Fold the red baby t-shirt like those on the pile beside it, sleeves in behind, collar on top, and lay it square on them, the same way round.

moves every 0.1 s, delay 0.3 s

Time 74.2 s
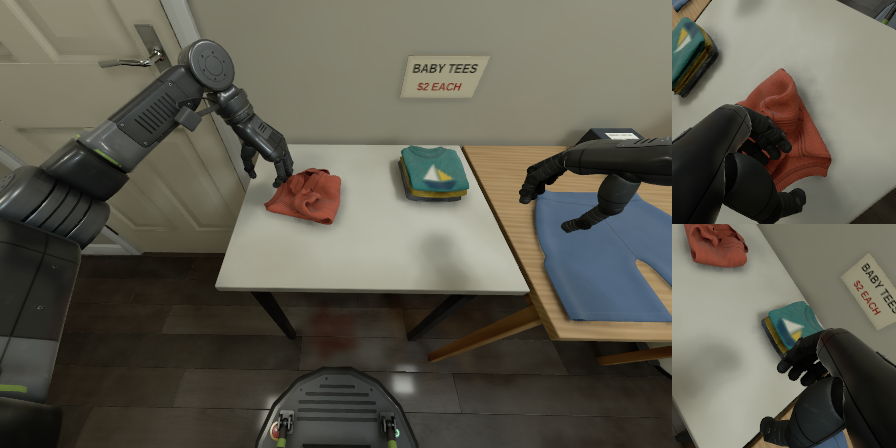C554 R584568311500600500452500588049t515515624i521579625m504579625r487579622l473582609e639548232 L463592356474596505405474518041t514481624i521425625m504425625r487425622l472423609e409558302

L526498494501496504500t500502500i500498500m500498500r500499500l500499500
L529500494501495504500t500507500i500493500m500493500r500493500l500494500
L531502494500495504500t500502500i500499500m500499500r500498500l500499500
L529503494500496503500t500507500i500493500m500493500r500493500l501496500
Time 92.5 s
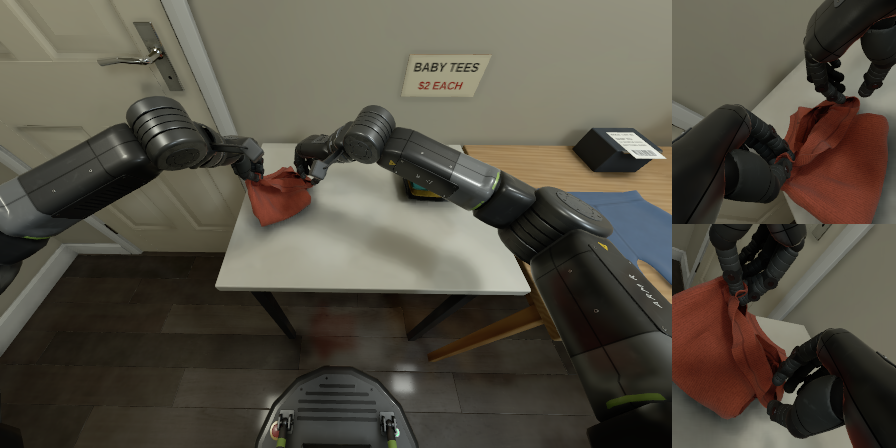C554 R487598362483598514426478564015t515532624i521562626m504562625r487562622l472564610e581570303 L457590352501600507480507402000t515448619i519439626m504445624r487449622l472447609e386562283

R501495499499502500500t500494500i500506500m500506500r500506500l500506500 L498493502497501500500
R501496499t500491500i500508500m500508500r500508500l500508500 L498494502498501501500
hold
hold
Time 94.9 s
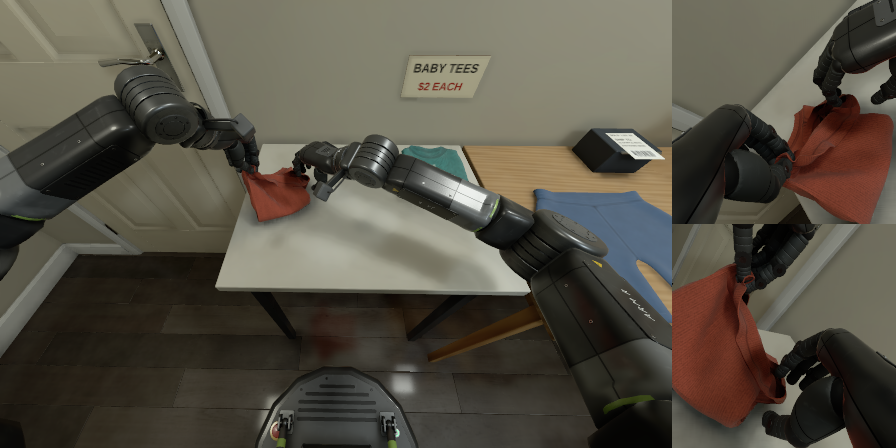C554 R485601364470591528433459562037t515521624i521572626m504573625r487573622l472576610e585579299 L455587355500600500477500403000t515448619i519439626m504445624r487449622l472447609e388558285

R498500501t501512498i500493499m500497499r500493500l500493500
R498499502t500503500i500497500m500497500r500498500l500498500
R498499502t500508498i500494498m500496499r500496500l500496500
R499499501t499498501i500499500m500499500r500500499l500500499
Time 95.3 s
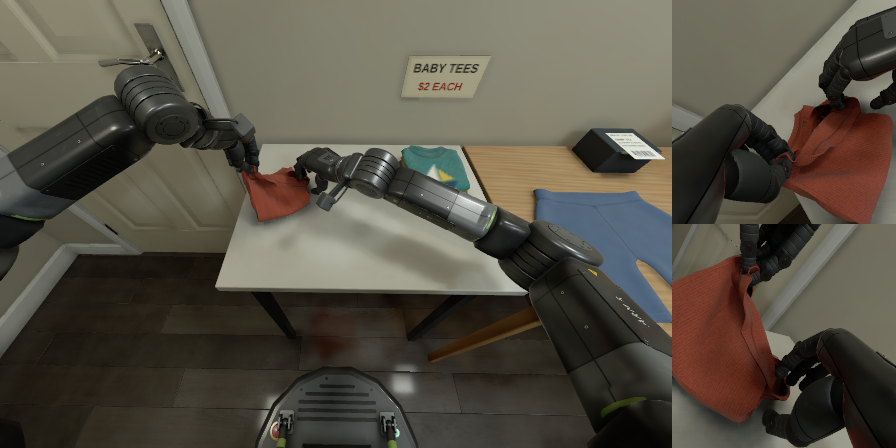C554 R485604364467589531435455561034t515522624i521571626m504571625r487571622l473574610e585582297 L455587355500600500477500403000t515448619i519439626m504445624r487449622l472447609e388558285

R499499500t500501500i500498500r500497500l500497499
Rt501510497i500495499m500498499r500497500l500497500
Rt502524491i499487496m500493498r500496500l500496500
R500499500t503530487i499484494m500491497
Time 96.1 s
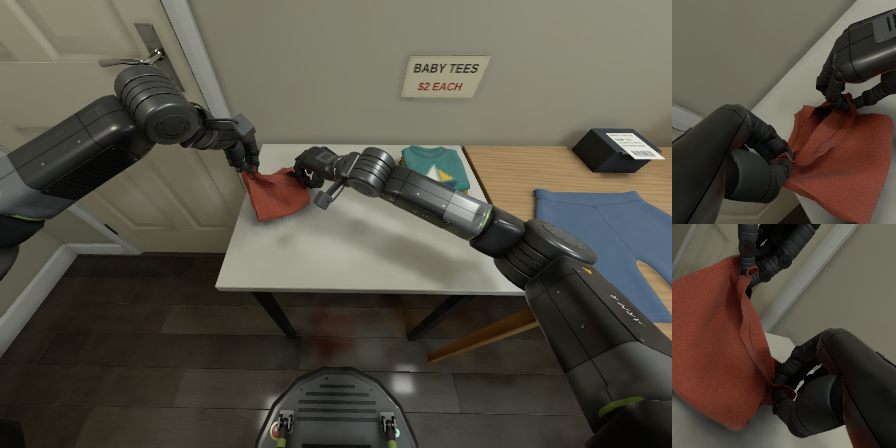C554 R483605365467589531435455561001t516545619i521558623m504563623r487562622l472565609e583582298 L455587355500600500477500403000t515448619i519439626m504445624r487449622l472447609e388558285

Rt501509497i500494498l500496500
R501499499t500501500i500498500m500499500r500497500
Rt501506498i500494498m500498500l500498500
R501500499r500498500
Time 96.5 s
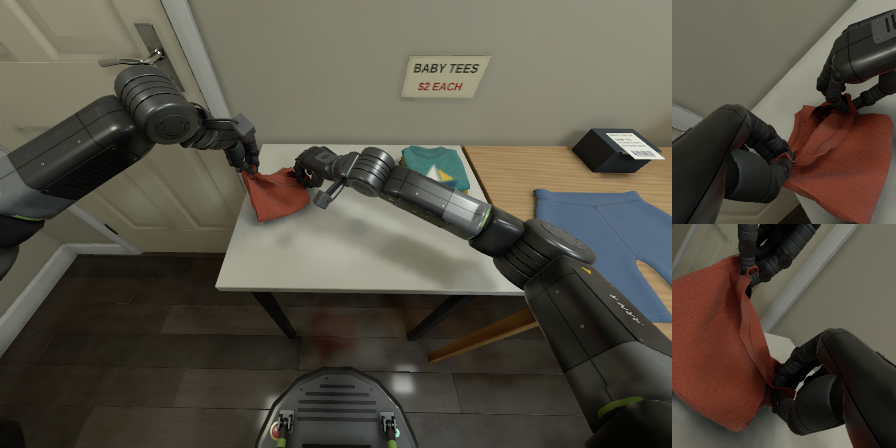C554 R483605366467589531435455561002t516543621i521557624m504562624r487560622l472562609e583582298 L455587355500600500477500403000t515448619i519439626m504445624r487449622l472447609e388558285

R501500498t502515493i499489496m500495498l500499500
R502500498t503521490i499486495m500494498l500499500
R502500498t504526485i499482492m500493497r500499500l500499500
R502501497t505526485i499481492m500494498r500499500l500498500
Rt505525485i497481491m500493497r500498500l500498500
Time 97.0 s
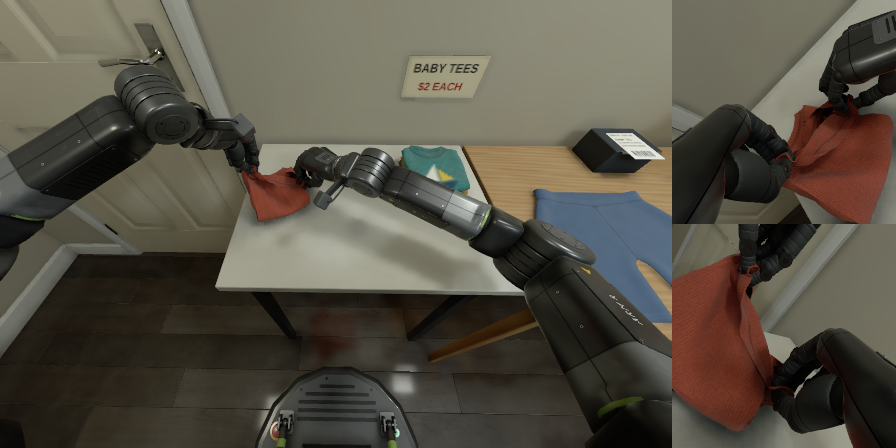C554 R483605365467589531435455561000t516544621i521557624m504558624r487556622l472559609e583582298 L455587355500600500477500403000t515448619i519439626m504445624r487449622l472447609e388558285

Ri495483492r500498500l500498500
Ri493484493m501491497r500497500l500498500
Ri496482492
Ri502480491m502488495
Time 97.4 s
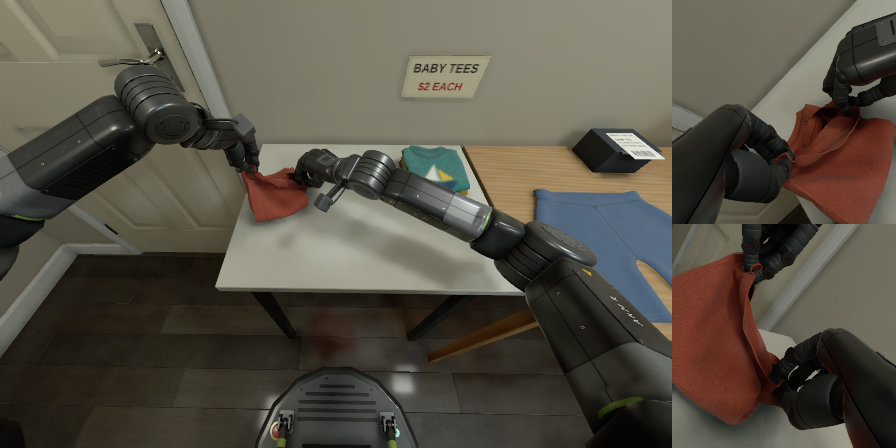C554 R484606365467589531435455561000t516552618i527553623m504557624r487555622l472557609e584583297 L455587355500600500477500403000t515448619i519439626m504445624r487449622l472447609e388558285

Rt509522487i501480491l501498500
Ri500480491m501487494r500499500
hold
Rl500499500
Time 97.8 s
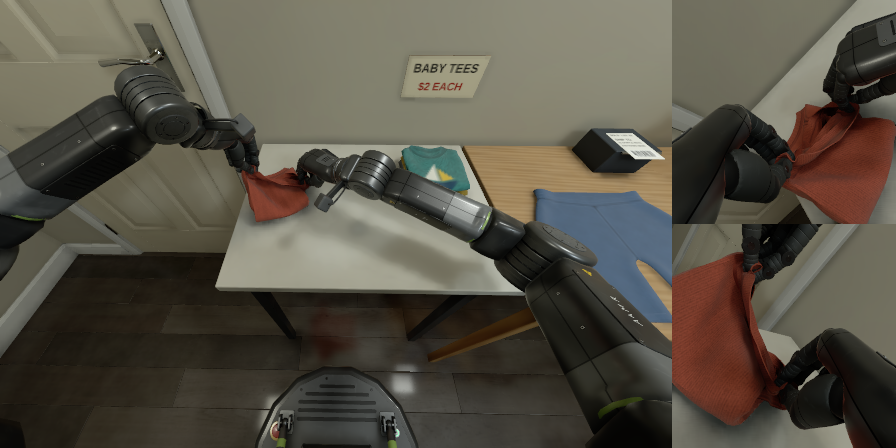C554 R484606365467589531435455561000t511553618i519554624m504559626r487552622l472555609e584583297 L455587355500600500477500403000t515448619i519439626m504445624r487449622l472447609e388558285

Rt508522486i498480490r500499500
Rm500486493
hold
Rt507522486r500499500
Rl500499500
Rt507523486
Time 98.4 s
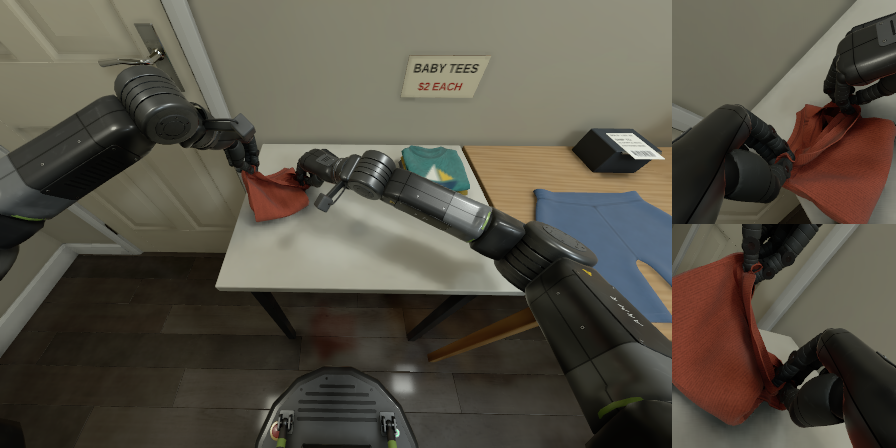C554 R484606365467589531435455561000t513553618i522553624m504559627r487551622l472553609e584583297 L455587355500600500477500403000t515448619i519439626m504445624r487449622l472447609e388558285

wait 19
R501496499499500499500
R501492499498501497500 L501499500
R500489500498501497500 L500499500499500500500
R499489500497501497500
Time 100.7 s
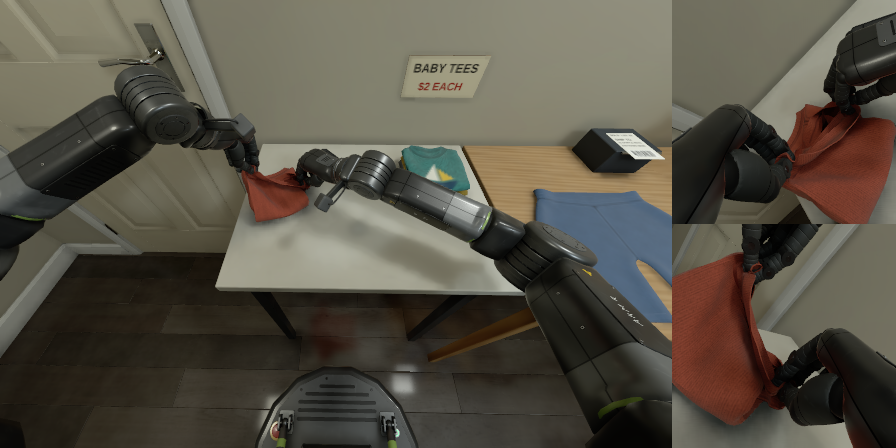C554 R484606365467589531435455561000t513554618i522553625m504559626r487550622l472552609e584583297 L455587355500600500477500403000t515448619i519439626m504445624r487449622l472447609e388558285

R499488501496501496500 L500499500
R499486501495502495500 L500500500
R499485502495502495500 L500500500499500501500
R499484502495502495500 L499500499
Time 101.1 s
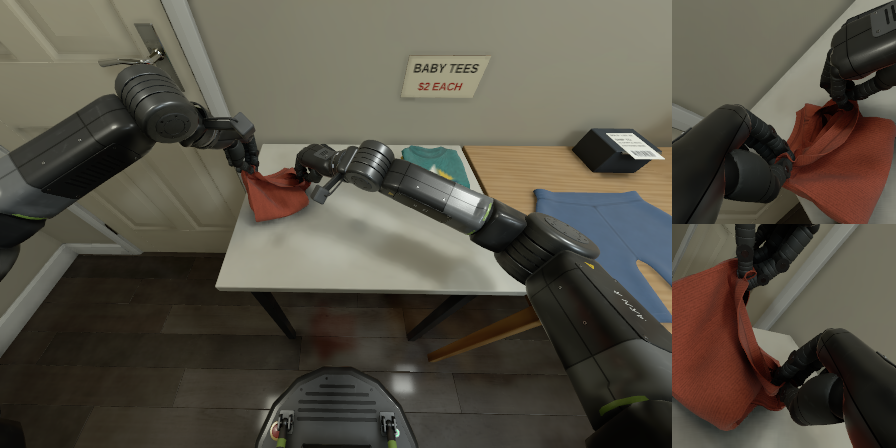C554 R484602365471592528434460563000t513554618i522553625m504559626r487550622l472552609e583579299 L455587355500600499477499403000t515448619i519439626m504445624r487449622l472447609e388558285

R499484502495502494500 L500499500499500500500
R499483502494502494500 L499500500
R497483503494503494500 L499499500499500500500
R497485504494503495500 L499500500
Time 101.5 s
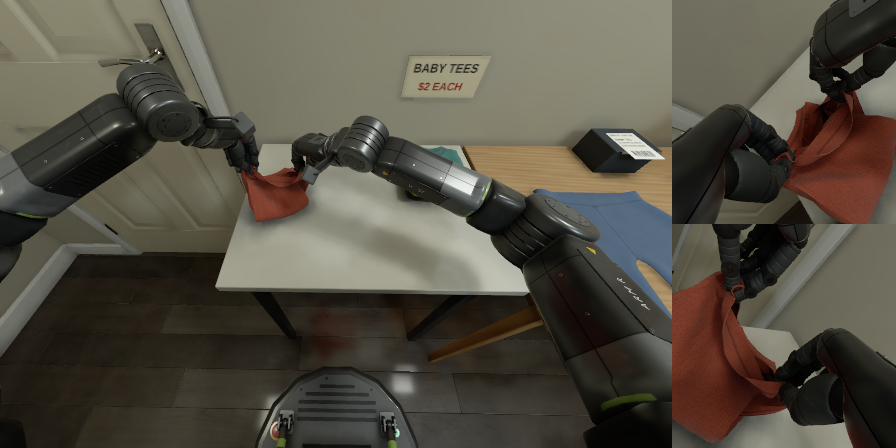C554 R483597366478595522433470568000t513554618i522553625m504559626r487550622l472552609e579572303 L454587355499600498477498403000t515448619i519439626m504445624r487449622l472447609e388558285

R497486505494503495500 L500499500
R497486506495503495500 L500500500499500501500
R497486506495502495500 L500499500
R496487506495502495500 L500499500
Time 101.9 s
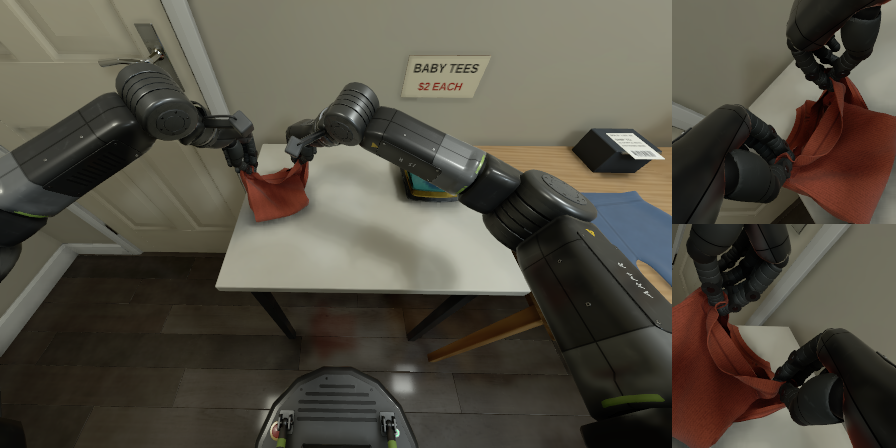C554 R482591367487598513434482573000t513554618i522553625m504559626r487550622l472552609e572564306 L453588355500600497478497403000t515448619i519439626m504445624r487449622l472447609e388558285

R497488506496502496500 L499499500
R497490505497502497500 L499499500499500500500
R498492504497502497500
R498493504497501497500 L501499499
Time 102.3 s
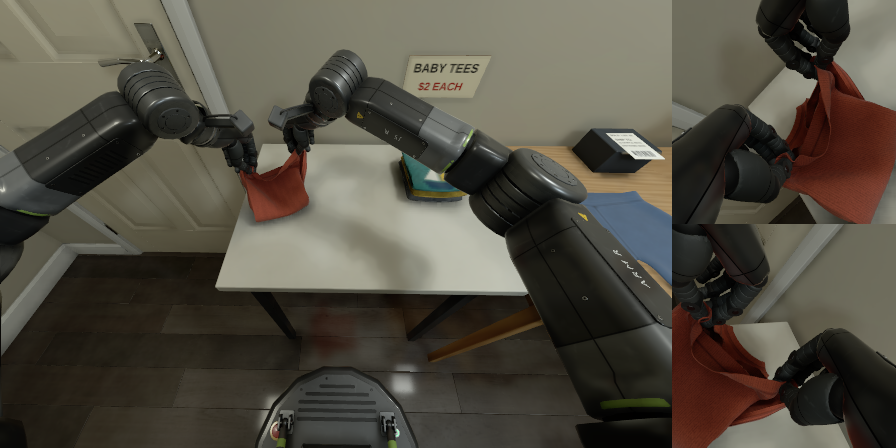C554 R481586370495600505435493576000t513554618i522553625m504559626r487550622l472552609e564556308 L453588356499600496478496403000t515448619i519439626m504445624r487449622l472447609e388558286

hold
hold
hold
hold
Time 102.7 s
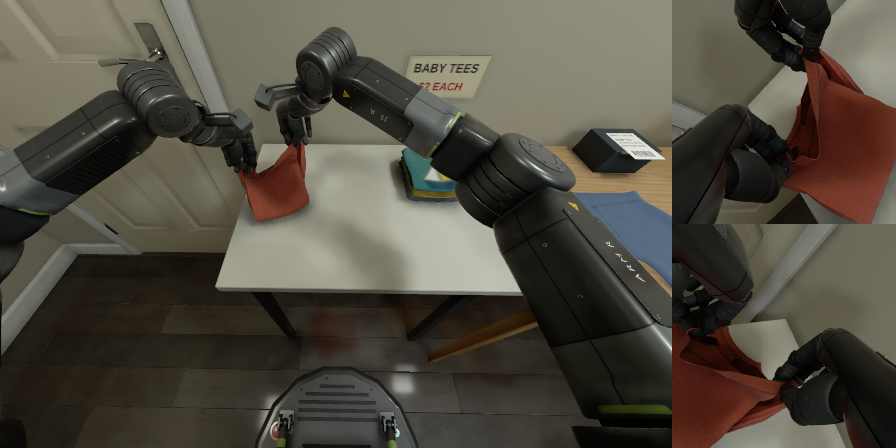C554 R480583372500600500437500578000t513554618i522553625m504559626r487550622l472552609e558552309 L453588356499600495478495403000t515448619i519439626m504445624r487449622l472447609e389558286

R501498499
hold
hold
R501498499
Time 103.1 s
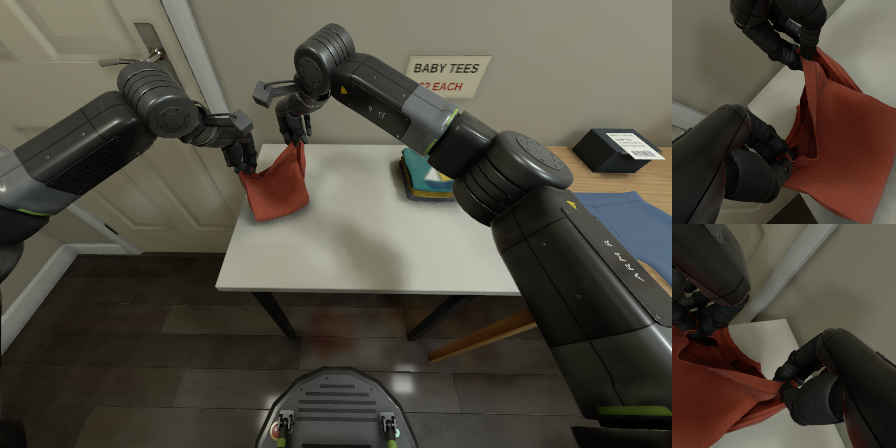C554 R479582372500600500437500577000t513554618i522553625m504559626r487550622l472552609e557552309 L453588356499600495478495403000t515448619i519439626m504445624r487449622l472447609e389558286

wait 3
R499500500500501500500 L500500501
R497503501500502500500 L500502502499500500500
R496505503500502500500 L499503502498500500500
R495506504500502500500 L499503502498500501500
R494507504500502500500 L499504503498500501500
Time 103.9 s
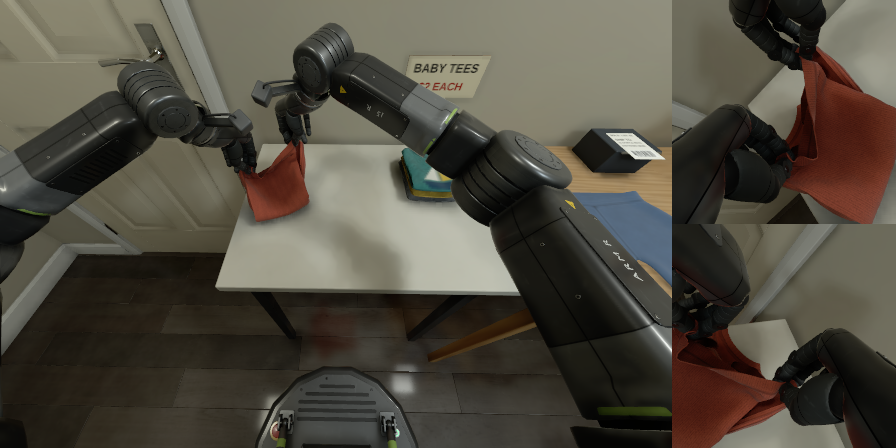C554 R479583373500600500437500578000t513554618i522553625m504559626r487550622l472552609e557551309 L452589357499600495478495403000t515448619i519439626m504445624r487449622l472447609e389558286

R494508504500503500500 L499505504498500501500
R494509504500503500500e487498500 L499506504498500501500
R493510504500503499500e487493499 L499506504497500501500
R493510504500503499500e486493498 L499507504497500501500
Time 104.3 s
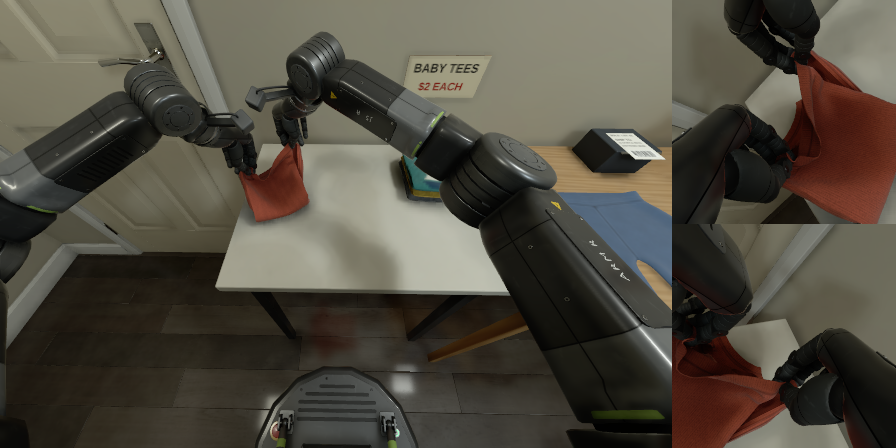C554 R476586375500600499440501580000t513554618i522553625m504559626r487550622l472552609e553552308 L452591358498600491478491403000t515448619i519439626m504445624r487449622l472447609e390559287

R493511504500503500500e486495498 L499507503497500501500
R494512503500503500500e486497498 L499507503
R495512503500503500500e486501498 L499508503498500500500
R495511503500503500500 L499507503498500500500
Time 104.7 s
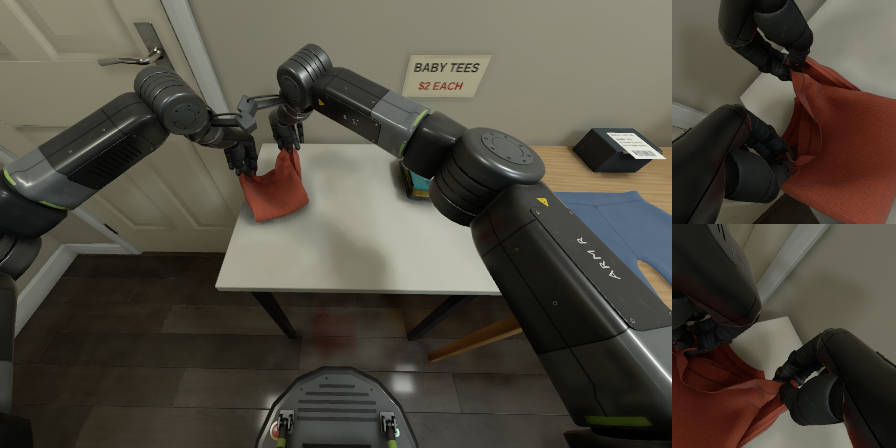C554 R473591377502600499444502583000t513554618i522553625m504559626r487550622l472552609e548550308 L451594360497599487478487403000t515448619i519439626m504445624r487449622l472447609e391560288

R495512502499503500500 L500508502498500501500
R496511502500503500500 L500507502498500501500
R497511501500502500500 L500506501
R498511501500502500500 L501505501499500500500
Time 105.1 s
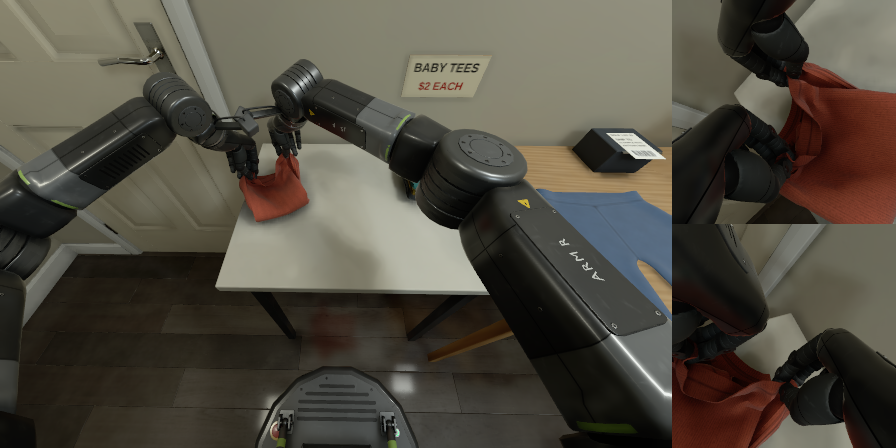C554 R470596379502600498447503585000t513554618i522553625m504559626r487550622l472552609e543550307 L450598361497599484478483404000t515448619i519439626m504445624r487449622l472447609e393561289

R497510500500502500500 L501505501498500500500
R498507500500502500500 L500504501
R499505499 L500503500499500501500
R500502498500501500500
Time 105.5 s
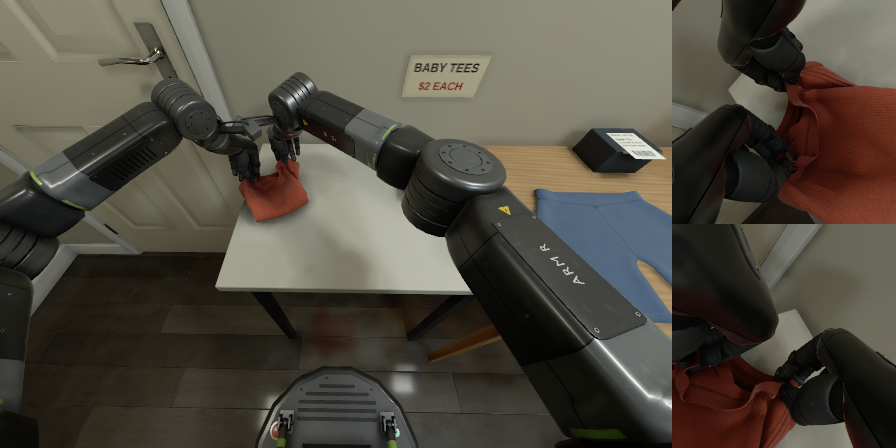C554 R468602380502600497450503587000t513554618i522553625m504559626r487550622l472552609e538552306 L450601362496598481478481404000t515447619i519439626m504445624r487449622l472447609e394562290

R501500499
hold
L501499499
hold
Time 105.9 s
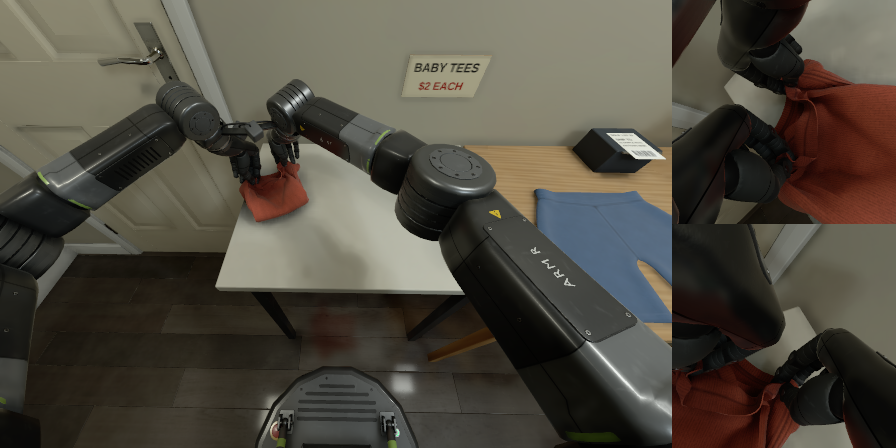C554 R468604380502600497452504587000t513554618i522553625m504559626r487550622l472552609e536553305 L450603362495598480478479405000t515447619i519439626m504445624r487449622l472447609e395562290

hold
R501499498
R501499497
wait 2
R502499499
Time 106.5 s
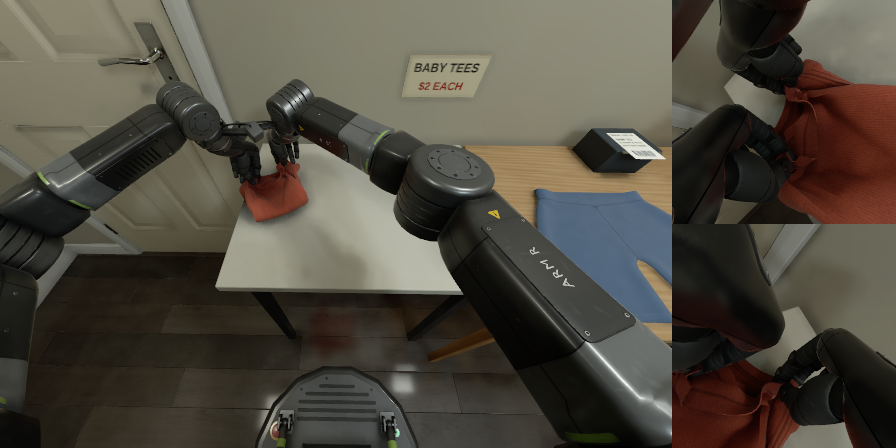C554 R468604380502600497452504587000t513554618i522553625m504559626r487550622l472552609e535553305 L450603362495598480478479405000t515447619i519439626m504445624r487449622l472447609e395562290

hold
Rt507519489i497482492m501488494l500501500
R501498500501501500500t504505498i498490496m501492496r500504500l500504500
Rt503486505i498503500m500499499r500508500l500508500
R500498500501501500500t502480506i498507500m500502499
R500498501501501501500t503477506i498507500r500507500l500507500
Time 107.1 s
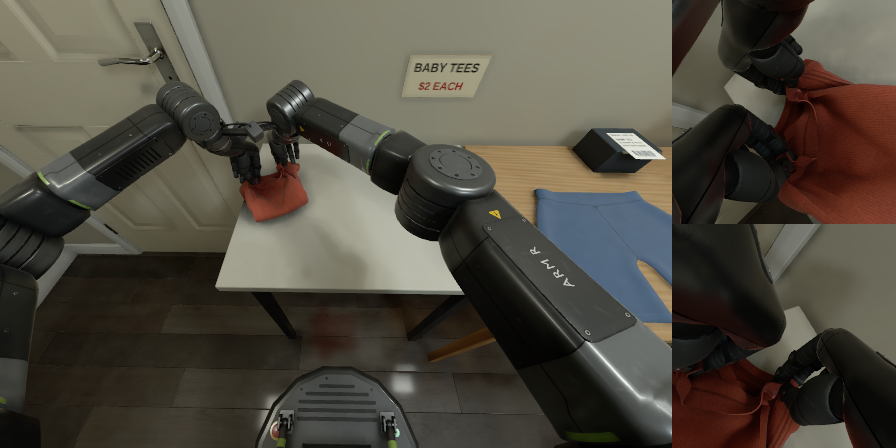C554 R468604380502600497452504587000t513554618i523553625m504559626r487550622l472552609e536554305 L450603362495598480478479405000t515447619i519439626m504445624r487449622l472447609e395562290

R500498501501501501500t504476505i499508500m500504499r500507500l500507500
Rt501490501i500505500
R501499500501501500500t500496500i500504500m500504500r500505500l500505500
R501499501t499500499i500503500m500504500r500505500l500505500
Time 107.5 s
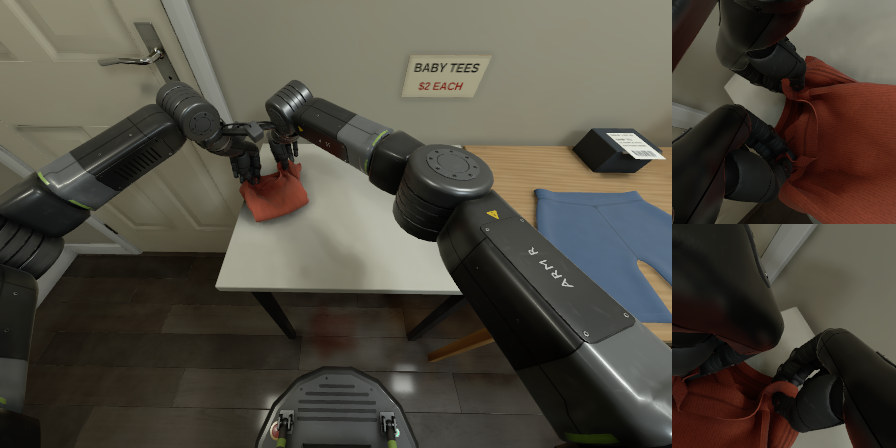C554 R467604381501600498453502588006t515538624i521559625m504560625r487558622l472560609e535553305 L450603362495598480478479405000t515447619i519439626m504445624r487449622l472447609e395562290

R500498500501501501500t499499499i500504500m500504500
R501497500t500498500m500504500r500504500l500504500
R502494500502501501500t500498500m500502500
R503491500t500498500i500502500m500502500r500502500l500502500
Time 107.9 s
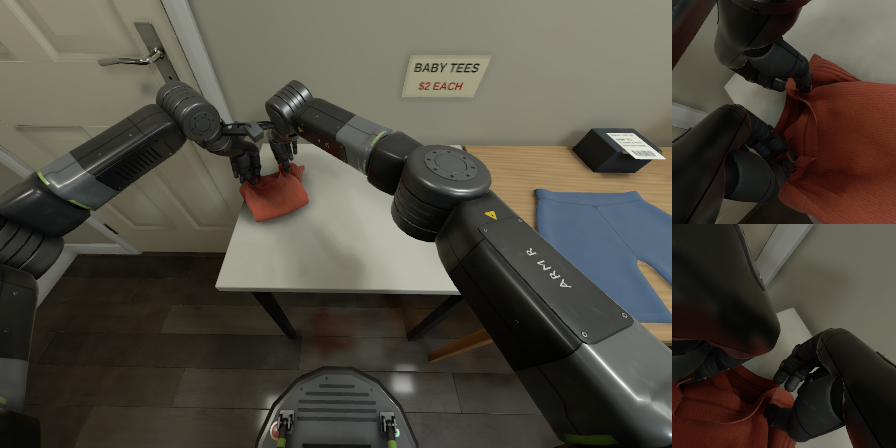C554 R467604382501600499454501589022t515528625i521565625m504565625r487565622l472567609e534554305 L450603362495598480478479405000t515447619i519439626m504445624r487449622l472447609e395562290

R503490500
R503489499502500501500t500498500i500502500m500502500r500502500l500502500
R504487498
R506487498502501501500t500497500i500502500m500502500r500502500l500503500
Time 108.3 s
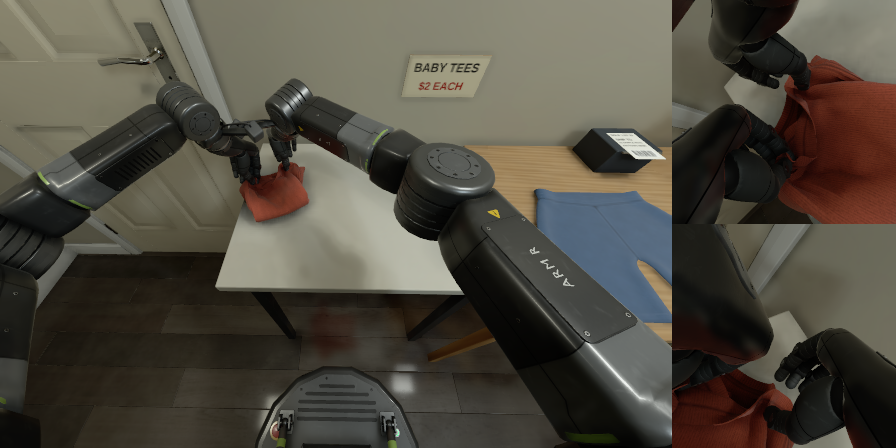C554 R467602383500600501455499589027t515526624i521568625m504568625r487569622l472571609e536553305 L450603362495598480478479405000t515447619i519439626m504445624r487449622l472447609e395562290

R505486497502501501500
R508486495i500502500m500502500r500502500 L501498500500499500500
R512485491 L500498500500496500500
R521484486t500498500i500502500m500502500r500502500l500501500 L500499500500494500500
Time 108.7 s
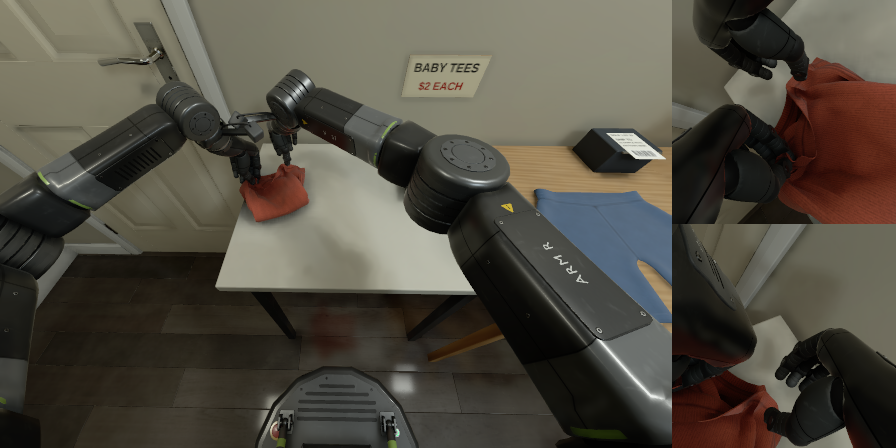C554 R468598383499600503456496590031t515524624i521570625m504570625r487571622l472573609e539551306 L450603362495598480478479405000t515447619i519439626m504445624r487449622l472447609e395562290

R529484480500499500500 L500499500500492500500
R534485475i500502500m500502500r500502500l500502500 L500499501499490500500
R537486472 L499498501499489500500
R537488471499499500500t500498500l500502500 L499498501500489500500
